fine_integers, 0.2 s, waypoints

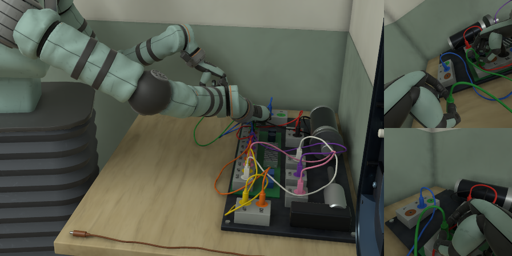R 600 49 895, 2 69 -72, 100 0 3, 5, tips 18 27 91, 15 50 93, 5 37 52. L 505 157 930, 2 -25 -97, -100 -9 1, 3, tips 15 -27 90, 15 -47 92, 6 -38 53. Base. Camera 288 -1314 1484, 9 91 -40, 100 -10 1
60022,4923,89484,-17769,-17898,-7429,460,1767,2653,9099,1519,5002,9271,530,3744,5235,50525,15702,93030,21799,-19881,2766,309,1512,-2713,9033,1538,-4749,9167,572,-3815,5287,0,0,0

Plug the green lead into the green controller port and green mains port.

60004,4943,89927,-18580,-18719,-6363,1080,1668,2247,9000,1419,5446,9173,530,3694,5535,50522,15718,93025,21796,-19879,2771,47,1660,-4324,8081,1947,-3147,7965,572,-3818,5279,20,7,0
